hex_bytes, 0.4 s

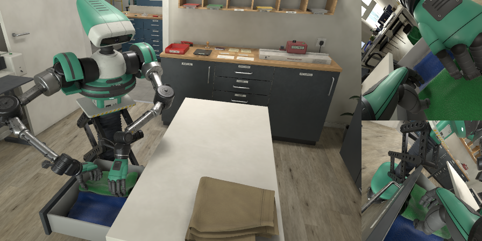R -382 789 891, 14 99 5, 24 -8 97, 40, tips 15 19 124, 21 74 125, 4 74 125, -13 75 121, -27 77 109. L -246 790 860, 12 99 8, 25 -11 96, 41, tips 15 -19 124, 21 -74 125, 4 -75 125, -12 -75 122, -27 -77 109. Base. Camera 1520, 1 47 88, 100 -2 0

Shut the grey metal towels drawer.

8017EE8008008008009488008008008008008008008008008008008008008008008037F480480080080092B800800800800800800800800800800800800800800800800800800
